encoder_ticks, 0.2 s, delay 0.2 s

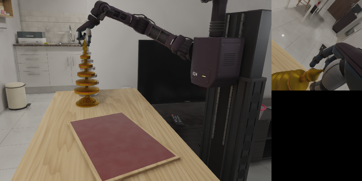R joints 129 50 -115 71 -85 71 -153, 590 -334 318, 0 0 -100, 99 -14 0, 14, tips 2 19 105, 23 55 106, 6 38 59, -8 35 53, -18 34 48. Torso joints 526. Base. Camera 764 721 372, -39 -88 -27, -92 40 2
3519,2622,742,2861,1075,2853,305,14,2,19,105,23,55,106,6,38,59,-8,35,53,-18,34,48,526,0,0,2048

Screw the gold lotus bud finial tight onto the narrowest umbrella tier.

3519,2623,741,2863,1074,2852,306,0,12,43,102,16,31,98,6,38,58,-8,35,52,-18,34,48,526,0,0,2048
